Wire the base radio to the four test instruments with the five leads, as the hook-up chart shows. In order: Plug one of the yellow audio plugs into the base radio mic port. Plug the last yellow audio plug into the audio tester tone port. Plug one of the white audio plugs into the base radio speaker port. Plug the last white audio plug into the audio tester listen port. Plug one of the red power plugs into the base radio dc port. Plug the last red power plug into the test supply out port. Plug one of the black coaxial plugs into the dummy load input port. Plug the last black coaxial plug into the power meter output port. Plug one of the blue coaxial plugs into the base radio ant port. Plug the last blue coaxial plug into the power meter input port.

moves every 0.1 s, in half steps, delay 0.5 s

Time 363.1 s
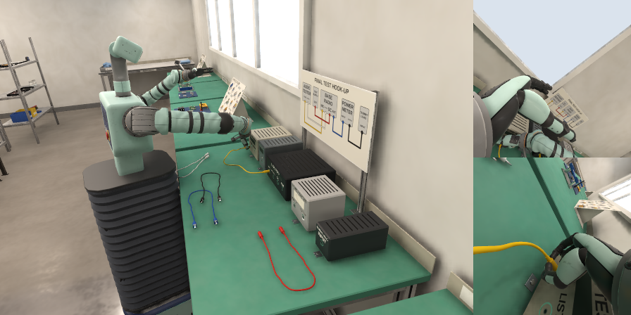C525 R502666639525597506475500597002t515528591i515548591m506538552e478597549 L451560665544482412411497455080t513510603i518411604m503411605e348606698

R509496494
R511494496m500500499
R510494498
R511496500
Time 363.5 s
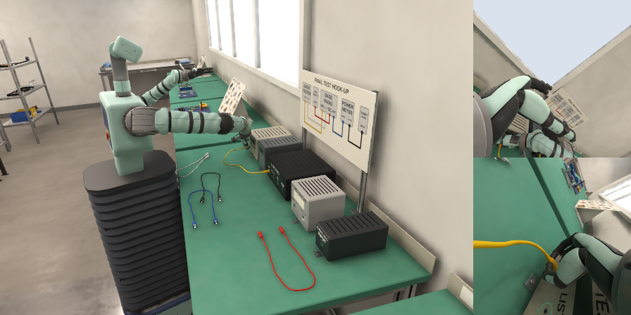C525 R502666639526596506475500597000t515530590i516548591m506538553e478598549 L451560665544482412411497455080t513510603i518411604m503411605e348606698

R511498500
R512498497
R513500495
R515498494
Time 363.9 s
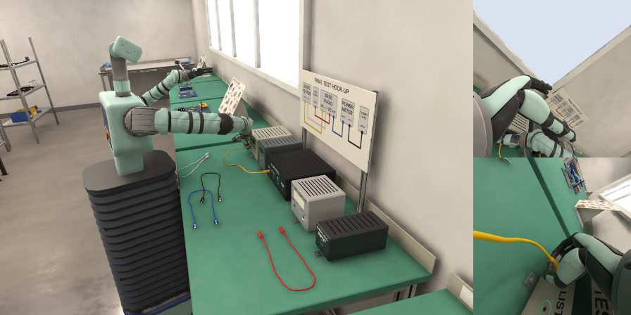C525 R503666639525597506475500597000t515530589i516548591m506538553e478598549 L450560665544482412411497455080t513510603i518411604m503411605e348606698

R515494494
R516494496
R518494497t501516493i504482487
R518494497t501517491i504483489
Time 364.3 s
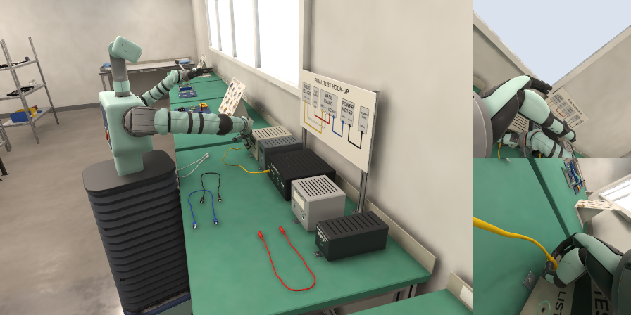C525 R504666639526596506475500597000t516530589i515548591m506538552e477599550 L450560665544482412411497455080t513510603i518411604m503411605e348606698

R517496500
R516498498
R515498494
hold
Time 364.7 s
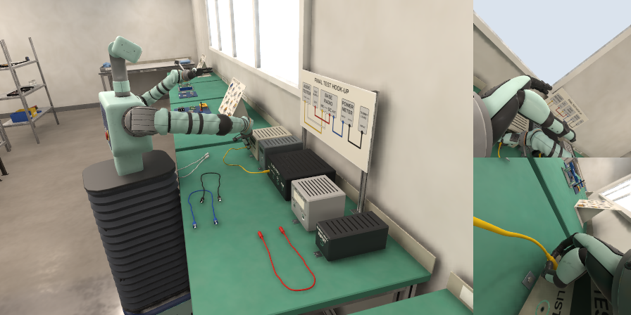C525 R504666640526596506475500597000t517530589i516548591m506538552e477600551 L450560665544482412411497455080t513510603i518411604m503411605e348606698

R515496494
hold
hold
hold
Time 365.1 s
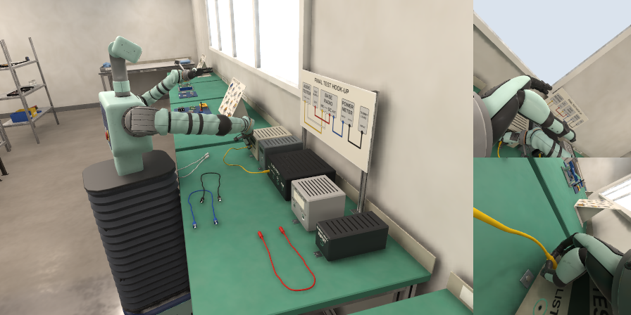C525 R505666640526596506475500597000t518531589i515549592m506538552e476600551 L450560665544482412411497455080t513510603i518411604m503411605e348606698

R507494495
R500494494
R495496493
R493496494
R493494492
R491494493e501492502
